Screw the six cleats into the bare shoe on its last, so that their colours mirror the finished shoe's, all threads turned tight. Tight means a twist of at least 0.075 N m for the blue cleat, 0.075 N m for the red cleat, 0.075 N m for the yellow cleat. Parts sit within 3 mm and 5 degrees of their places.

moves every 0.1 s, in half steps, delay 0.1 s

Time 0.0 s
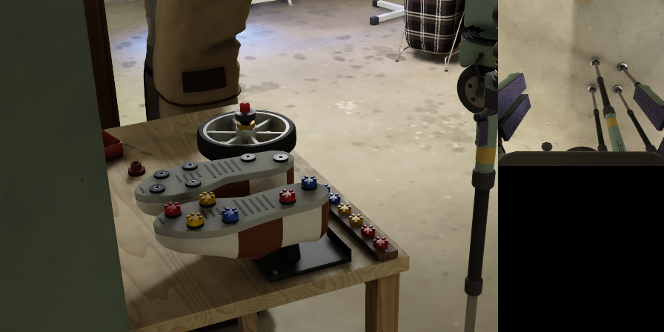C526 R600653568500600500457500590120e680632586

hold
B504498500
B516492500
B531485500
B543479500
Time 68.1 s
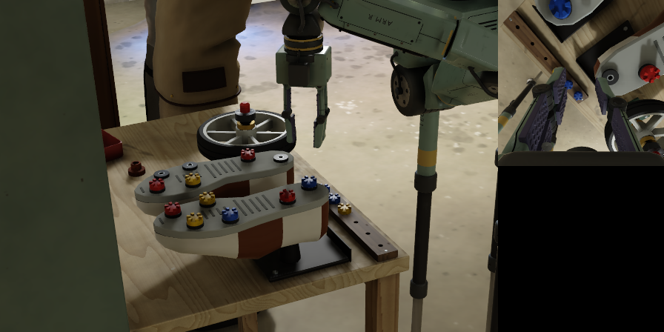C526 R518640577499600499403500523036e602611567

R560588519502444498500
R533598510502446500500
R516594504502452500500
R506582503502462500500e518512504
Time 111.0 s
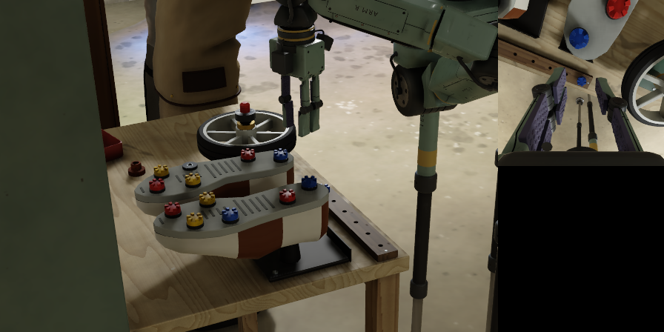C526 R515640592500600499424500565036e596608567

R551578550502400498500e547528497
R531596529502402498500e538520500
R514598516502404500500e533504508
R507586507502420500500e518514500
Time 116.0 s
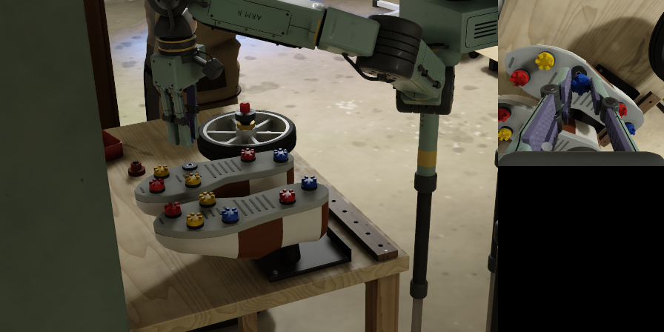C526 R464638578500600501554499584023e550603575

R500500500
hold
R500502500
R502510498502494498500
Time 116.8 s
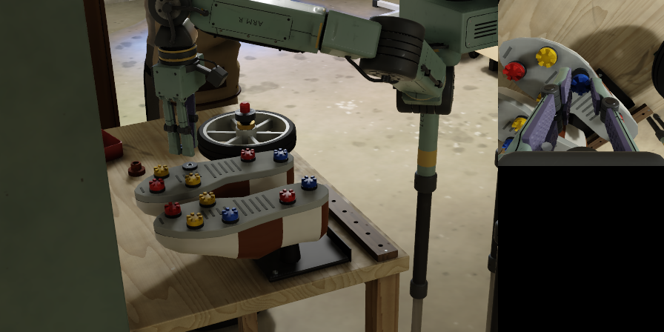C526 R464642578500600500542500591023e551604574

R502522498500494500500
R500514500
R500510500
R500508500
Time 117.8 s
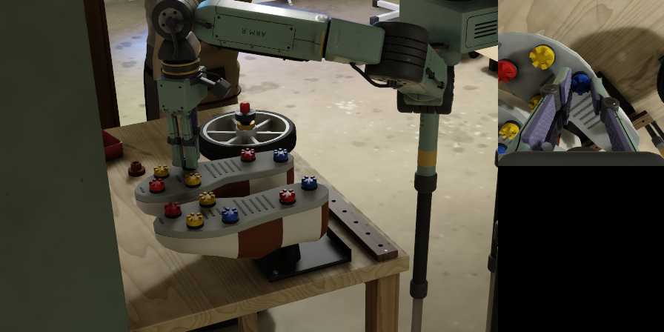C526 R465647577500600500538500592023e553605572

R500502500500564500500
R500502500500592500500
R500502500500606500500
R500502500500612500500
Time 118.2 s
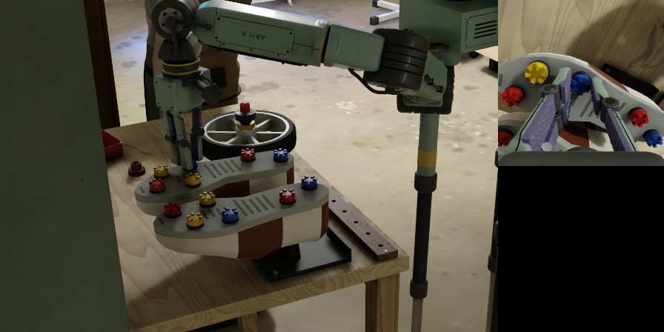C526 R465647577500600500577500564023e552608571

R500500500500614500500
R500500500500612500500e491530489
R500500502500612500500
R500500502500612498500
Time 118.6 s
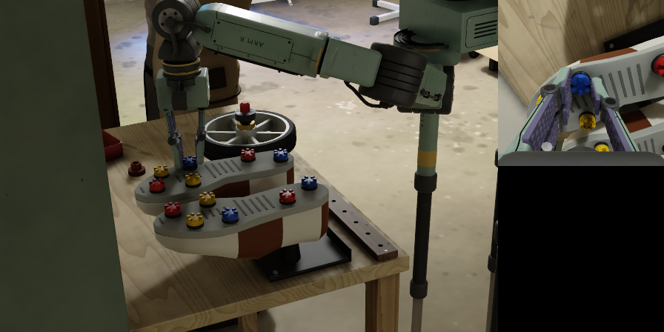C526 R465647577500600500599500488023e551613569

R500500502500614498500
R500500502500616500500e496508498
R502500502500614500500e502498500
R502500502500612500500
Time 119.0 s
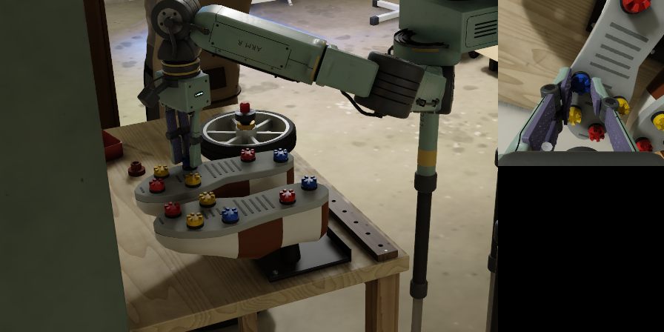C526 R465647577500600500559500419023e549617568

R502500502500614498500e498506500
R502500502500612498500e502494502
R502500502500612498500
R502500500500614500500
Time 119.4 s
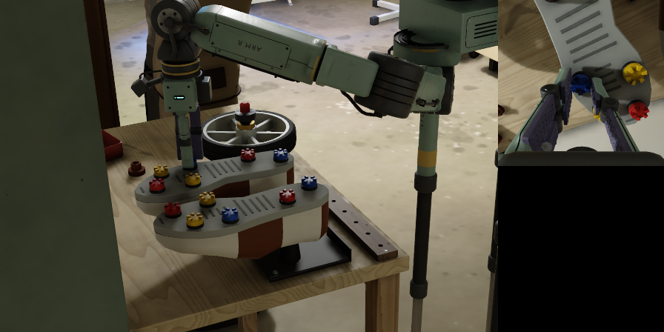C526 R465647577500600500482500402023e549617568

R502500500500614500500e502496500
R502500500500614498500
R502500500500614498500
R502500500500612500500e502498500
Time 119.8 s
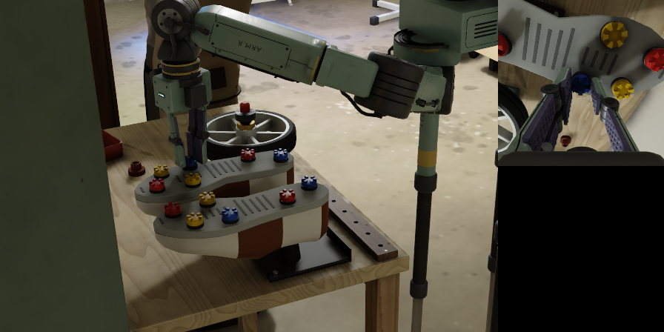C526 R465647577500600500416500446023e549617568

R502500500500614500500e506488503
R502500500500614500500
R502500500500612498500e500498500
R502500500500612498500e502492502
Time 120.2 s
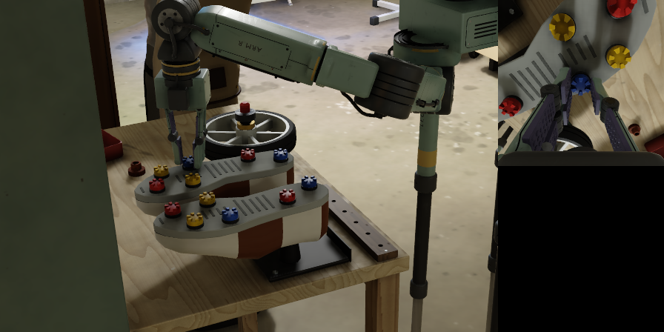C526 R465647577500600500403500525023e549617568

R502500500500612500500
R502500500500612500500
R502500500500610500500
R502500500500598500500
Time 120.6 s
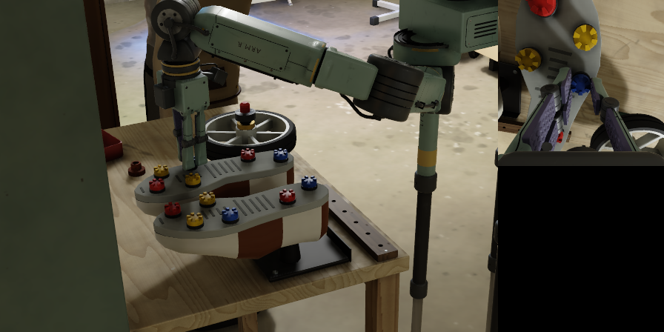C526 R465648577500600500451500587023e549618568

R500500500500580500510e500500500
R500500500500544500508
R500500500500508500500
R500500500500468500500
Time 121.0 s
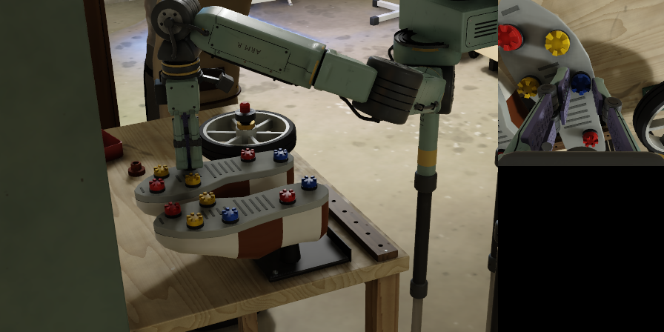C526 R465647577500600500495500600030e549619567

R500500500500436500500
R500500500500410500500
R500500500500394500500
R500500500500390500500
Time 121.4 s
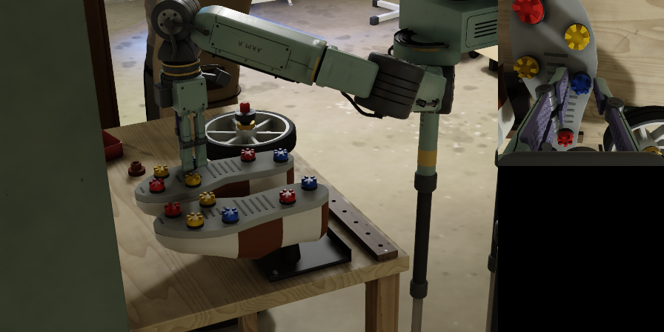C526 R465648577500600500439500580031e550616568

R500500500500390500500
R500500500500390500500e509472509
R500500500500390500500
R500498500500388500500
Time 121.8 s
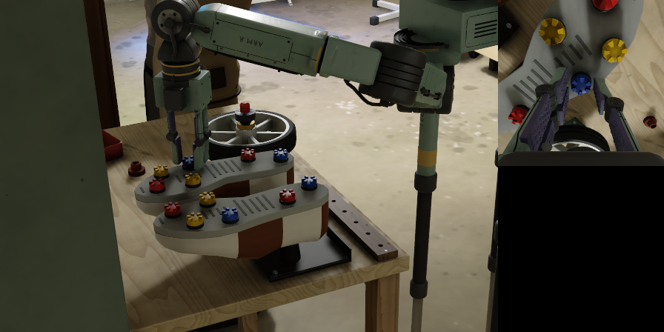C526 R465648577500600500402500522031e551613569

R500500500500388500500
R500500500500388500500
R500500500500390500500e502496502
R500498498500386500500
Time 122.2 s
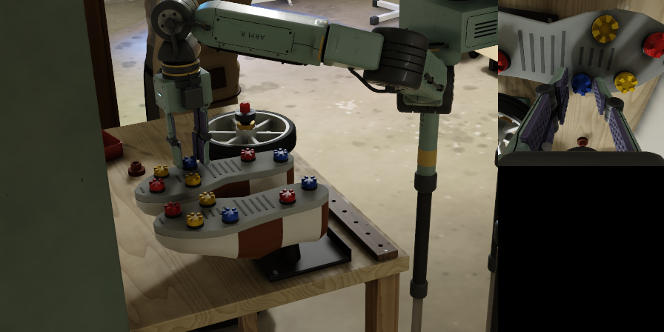C526 R465648577500600500416500445031e552607571

R500500500500388500500e500508496
R500500500500390500500
R500502500500388500500e502498500
R500500498500388500500e500502498
